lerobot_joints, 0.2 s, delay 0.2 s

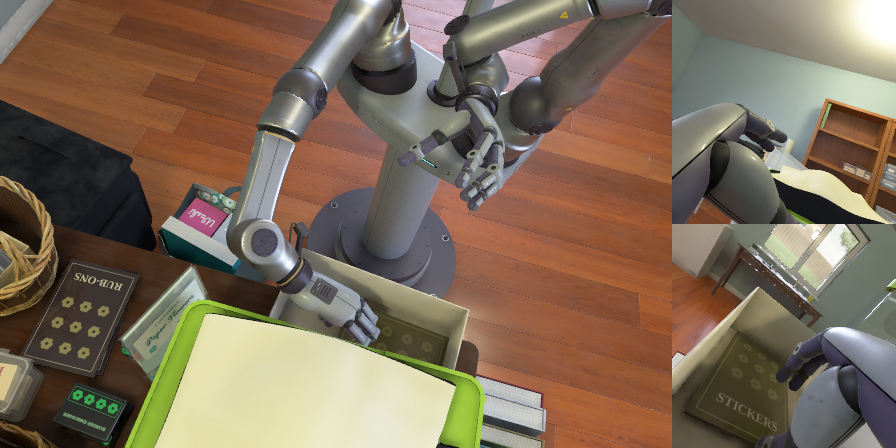R joints -17 85 37 -139 -65 73, 580 215 65, -3 33 -94, -24 91 33, 61, tips 16 12 137, 26 90 138, 6 90 138, -15 90 134. L joints -42 7 140 60 -89 8, 443 205 408, 97 -9 -24, -21 -83 -52, 106, tips 17 12 136, 28 -115 137, 6 -116 138, -18 -116 134. Camera 927 358 1033, -44 -27 -86, -66 75 10
{"right_j1.pos": -17.0, "right_j2.pos": 84.6, "right_j3.pos": 37.3, "right_j4.pos": -138.6, "right_j5.pos": -64.6, "right_j6.pos": 73.0, "right_grip.pos": 58, "right_thumb_x.pos": 16.4, "right_thumb_y.pos": 12.1, "right_thumb_z.pos": 136.8, "right_index_x.pos": 26.0, "right_index_y.pos": 89.5, "right_index_z.pos": 138.2, "right_middle_x.pos": 5.5, "right_middle_y.pos": 90.1, "right_middle_z.pos": 138.0, "right_ring_x.pos": -15.3, "right_ring_y.pos": 90.4, "right_ring_z.pos": 133.6, "left_j1.pos": -42.0, "left_j2.pos": 7.2, "left_j3.pos": 140.0, "left_j4.pos": 60.0, "left_j5.pos": -89.1, "left_j6.pos": 7.7, "left_grip.pos": 100, "left_thumb_x.pos": 16.5, "left_thumb_y.pos": 12.1, "left_thumb_z.pos": 135.8, "left_index_x.pos": 28.4, "left_index_y.pos": -114.9, "left_index_z.pos": 137.3, "left_middle_x.pos": 5.5, "left_middle_y.pos": -115.6, "left_middle_z.pos": 137.8, "left_ring_x.pos": -17.6, "left_ring_y.pos": -116.0, "left_ring_z.pos": 133.8}

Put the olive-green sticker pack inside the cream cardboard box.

{"right_j1.pos": -19.7, "right_j2.pos": 73.9, "right_j3.pos": 46.5, "right_j4.pos": -139.0, "right_j5.pos": -64.9, "right_j6.pos": 76.7, "right_grip.pos": 58, "right_thumb_x.pos": 16.1, "right_thumb_y.pos": 12.1, "right_thumb_z.pos": 136.8, "right_index_x.pos": 26.0, "right_index_y.pos": 89.7, "right_index_z.pos": 138.3, "right_middle_x.pos": 5.5, "right_middle_y.pos": 90.0, "right_middle_z.pos": 137.9, "right_ring_x.pos": -15.4, "right_ring_y.pos": 90.6, "right_ring_z.pos": 133.6, "left_j1.pos": -42.0, "left_j2.pos": 7.2, "left_j3.pos": 139.9, "left_j4.pos": 60.0, "left_j5.pos": -89.1, "left_j6.pos": 7.7, "left_grip.pos": 100, "left_thumb_x.pos": 16.5, "left_thumb_y.pos": 12.1, "left_thumb_z.pos": 135.8, "left_index_x.pos": 28.4, "left_index_y.pos": -114.9, "left_index_z.pos": 137.3, "left_middle_x.pos": 5.5, "left_middle_y.pos": -115.6, "left_middle_z.pos": 137.8, "left_ring_x.pos": -17.6, "left_ring_y.pos": -116.1, "left_ring_z.pos": 133.8}
